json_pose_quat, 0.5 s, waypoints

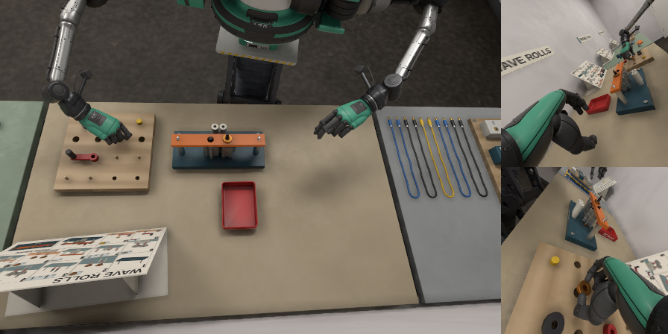R 401 -405 47, 1 6 -100, 22 97 6, 13, tips 18 27 107, 18 66 108, 7 44 66, -10 40 59, -21 39 53. L 339 243 175, 32 -38 -87, -55 67 -50, 50, tips 15 -14 124, 24 -79 126, 6 -79 126, -10 -41 66, -22 -39 59. Base. Camera 827 5 924, -41 3 -91, -13 99 9
{"right": {"position": [0.401, -0.405, 0.047], "rotation": [0.000, 0.112, 0.993, 0.030], "gripper": 0.013, "thumb": [0.018, 0.027, 0.107], "index": [0.018, 0.066, 0.108], "middle": [0.007, 0.044, 0.066], "ring": [-0.010, 0.040, 0.059], "little": [-0.021, 0.039, 0.053]}, "left": {"position": [0.339, 0.243, 0.175], "rotation": [0.088, -0.325, 0.910, -0.243], "gripper": 0.050, "thumb": [0.015, -0.014, 0.124], "index": [0.024, -0.079, 0.126], "middle": [0.006, -0.079, 0.126], "ring": [-0.010, -0.041, 0.066], "little": [-0.022, -0.039, 0.059]}, "base": [0.000, 0.000, 0.000]}

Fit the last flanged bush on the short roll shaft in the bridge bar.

{"right": {"position": [0.400, -0.327, 0.119], "rotation": [-0.006, 0.116, 0.993, 0.031], "gripper": 0.000, "thumb": [0.018, 0.037, 0.102], "index": [0.019, 0.056, 0.103], "middle": [0.007, 0.045, 0.062], "ring": [-0.010, 0.041, 0.057], "little": [-0.021, 0.041, 0.052]}, "left": {"gripper": 0.051, "thumb": [0.016, -0.014, 0.124], "index": [0.024, -0.080, 0.126], "ring": [-0.010, -0.041, 0.065], "little": [-0.021, -0.039, 0.059]}}
